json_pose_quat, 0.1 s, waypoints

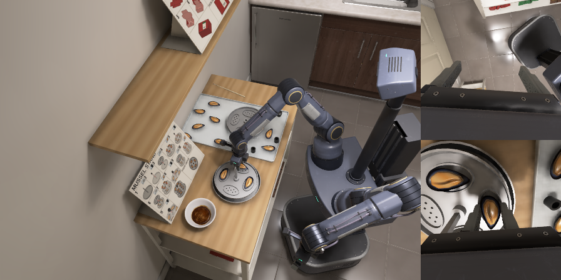R 512 -172 67, 0 -1 -100, -57 -82 0, 36. L 377 344 181, 6 -6 -100, -70 -71 0, 110. Base. Camera 664 682 1503, -2 -59 -81, -98 16 -10
{"right": {"position": [0.512, -0.172, 0.067], "rotation": [0.003, 0.953, -0.301, 0.001], "gripper": 0.036}, "left": {"position": [0.377, 0.344, 0.181], "rotation": [0.016, 0.925, -0.378, 0.041], "gripper": 0.110}, "base": [0.000, 0.000, 0.000]}

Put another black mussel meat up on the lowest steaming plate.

{"right": {"position": [0.512, -0.170, 0.060], "rotation": [0.001, 0.954, -0.301, 0.001], "gripper": 0.032}, "left": {"position": [0.377, 0.343, 0.181], "rotation": [0.016, 0.927, -0.373, 0.040]}}
